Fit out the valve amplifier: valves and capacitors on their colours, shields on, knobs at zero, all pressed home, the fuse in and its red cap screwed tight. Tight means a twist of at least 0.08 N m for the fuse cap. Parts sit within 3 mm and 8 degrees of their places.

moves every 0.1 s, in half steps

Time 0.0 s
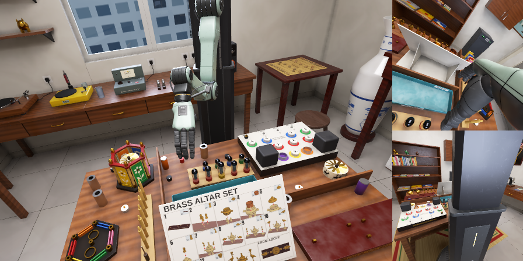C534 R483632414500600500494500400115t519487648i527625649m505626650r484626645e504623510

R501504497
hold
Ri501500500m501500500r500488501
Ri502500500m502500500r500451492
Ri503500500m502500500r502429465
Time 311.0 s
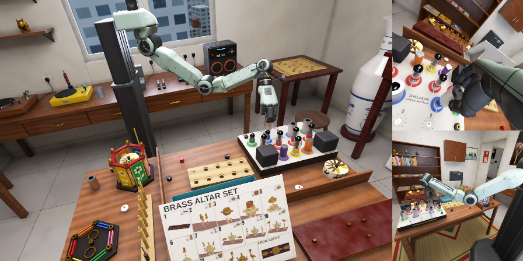C534 R582658489499600500492500400034t519529648i530582650m508582650r487551567e504629544

hold
hold
hold
hold
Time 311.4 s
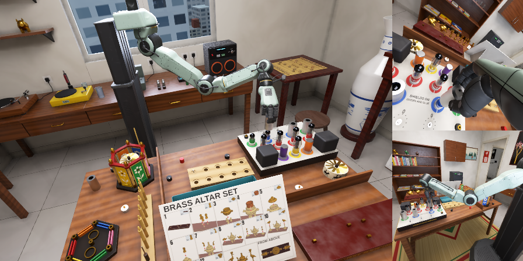C534 R582658488500600500492500400034t519529648i530582650m508582650r487551567e504629544

hold
R500502496
R498502492
hold
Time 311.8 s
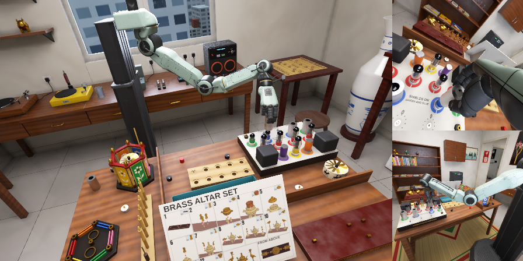C534 R582658488500600500492500400034t519529648i530582650m508582650r487551567e504629544

hold
hold
R499506498
R498512496
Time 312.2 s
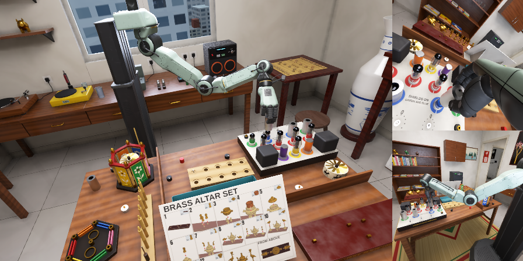C534 R581659488500600500492500400034t519529648i530582650m508582650r487551567e504630544

R498522496
R501532497
R504548498
R502558499
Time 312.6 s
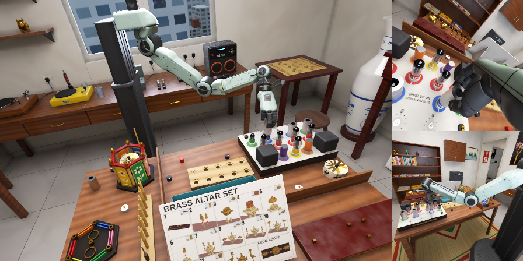C534 R581667488499600500492500400034t519529648i530582650m508582650r487551567e502632544

R502554499
R501544497
R501534497
R501528497
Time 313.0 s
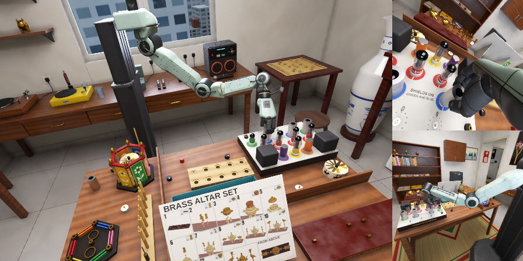C534 R581675488500600500492500400034t519529648i530582650m508582650r487551567e501634545

R502518499
hold
hold
hold
R501512497
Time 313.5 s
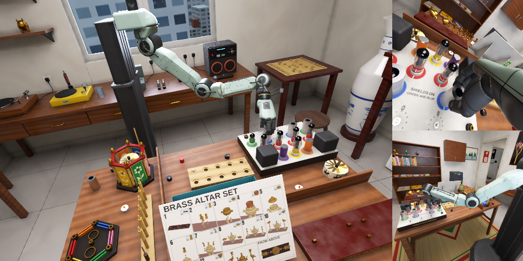C534 R581676488500600500492500400034t519529648i530582650m508582650r487551567e500634545

R501518497
R501514497
hold
hold
Rt501517496i499491498m500492497
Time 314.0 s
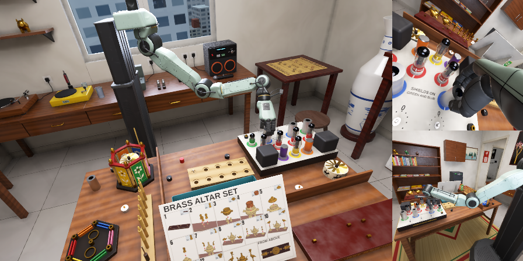C534 R581678488500600500493500400035t519528648i530582650m508582650r487551567e500635545

R501506497t500501500i500499500m500499500
R501504497t500499500i500501500m500501500
hold
R502500499t500500499i500501500m500501500
R502496499i500501500m500501500
R504486498t500496500i500505500m500505500r500500501
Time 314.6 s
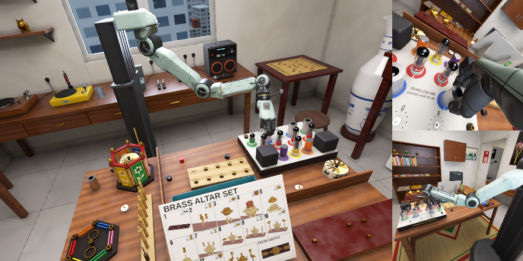C534 R581677488500600500492500400039t519526648i531584650m508584650r487551567e500635545

R503476496t500495501i500507500m500507500r500498506
R501472497t500496501
R499474498500500500500t500499500i500501500m500502500r500499506
R502486499r500499507
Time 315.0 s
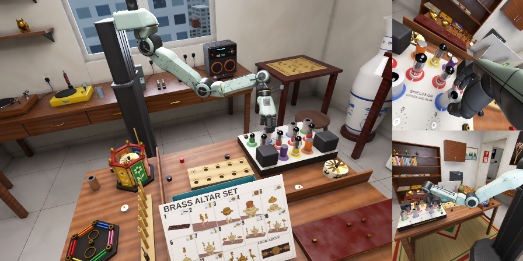C534 R581671488500600500493500400050t519522649i531590650m508590650r487549573e501634545

hold
R503504496
Rt500501500r500500502
hold
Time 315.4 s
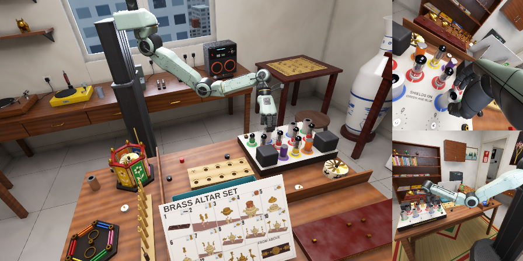C534 R581670488500600500492500400048t519523648i531589650m508590650r487549579e501633545

hold
Rt500503500i500497500m500496500
Rt500506500i500493500m500492500
Rt500509500i500490500m500490500
Rt500511500i500489500m500489500
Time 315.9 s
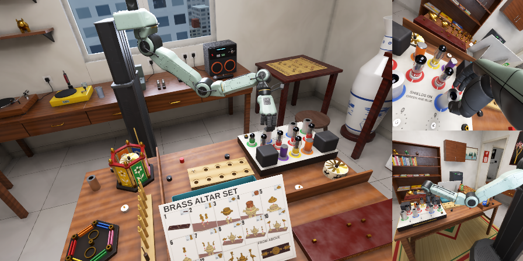C534 R581670488500600500492500400036t519528648i531583650m508583650r487549580e501633545

Rt500510500i500495500m500494500
Rt500504500i500495500m500494500
Rt500502500i500496500
Ri500499500m500499500
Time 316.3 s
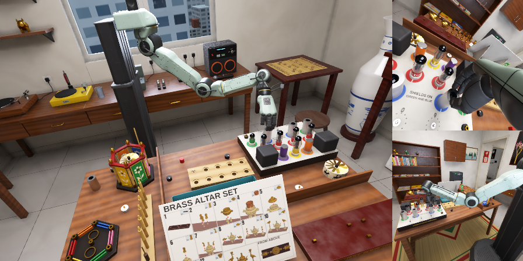C534 R581670488500600500492500400020t519536648i531575650m508574650r487549580e501633545

Rt501508498i499496499m500495498r500500499
Rt500500501i500499500m500499500r500499500
Rt501500500i500499500m500499500
Rt501508498i500496499m500496499r500500498
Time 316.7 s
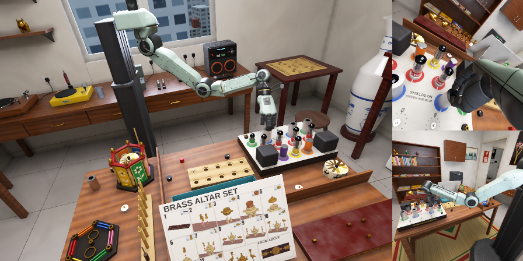C534 R581670488500600500492500400015t520538649i530573650m508572650r487548580e501633545

R502506499t500501500i501500500m500501500r500501500
R503508501i500501500r500500501
R503514501
R502520499
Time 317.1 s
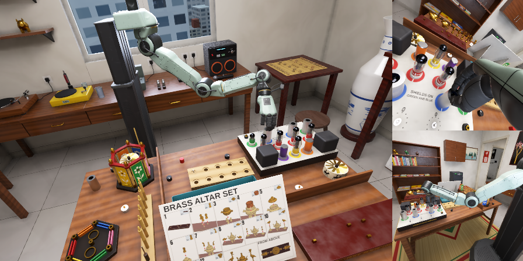C534 R582671488500600500493500400013t520540648i530572649m508573649r487548580e501633545

R502530499
R501544497
R501552497t500498501i501501501
R499560498i501502501m500502501
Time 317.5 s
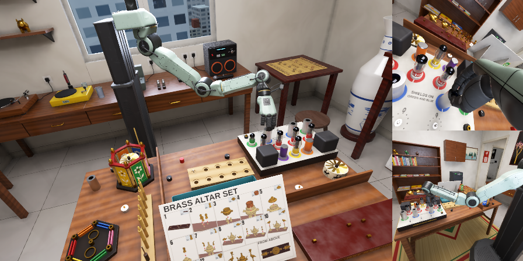C534 R582671488501600499492499400013t519540648i530572649m508572649r487548580e501633545

R499562498i501502501m500502501
R499564498
R501554497m500502502
R499538498i501503502
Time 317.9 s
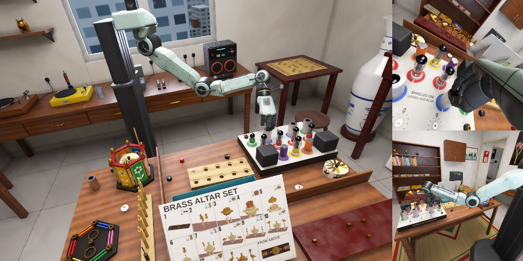C534 R582671488502600500492500400013t519540648i530572649m508572649r487548580e501633545

R499520498t501498501m501503502
R500504500i502504502
R500496500t501498500
R501496497t500500499i501504501
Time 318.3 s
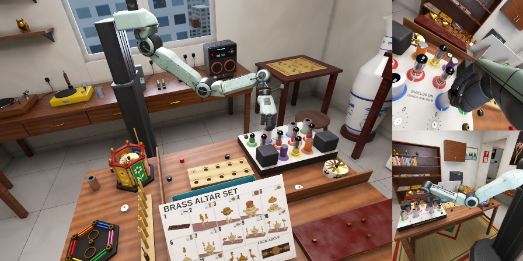C534 R582671488500600500492500400018t520538649i532575651m509575651r487548580e501633545

Ri499500499m500499499
R501502497t500501500i499498499
Ri499498499
R499496494t500497500i500502499m499503499
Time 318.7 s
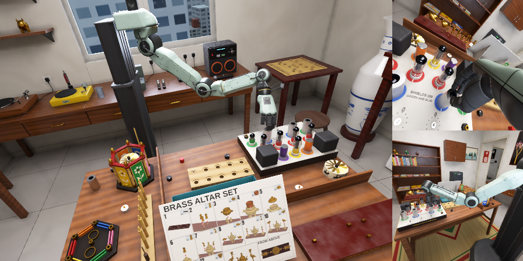C534 R582670488500600500492500400016t520539649i531574650m509574650r487548580e501633545

R495482487500502500500t500493500i500506500m499506500
R482470471500508500500t500490500i500510500m500510500
R466462448500512500500t500489500i500511500m500511500
R450468427500516500500t500489500i500511500m500511500
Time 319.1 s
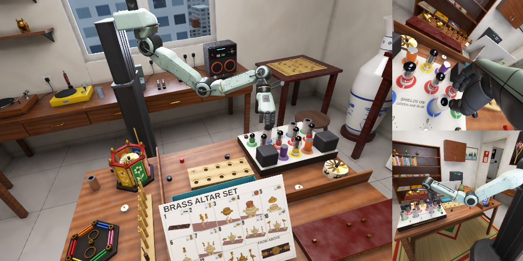C534 R577663482500600500487500401035t519529649i531583650m508583650r487548580e501632541

R440486416500520500500t500490500i500510500m500510500
R436498414500522500500i500507500
R433504416501520502500
R427504419501520502500
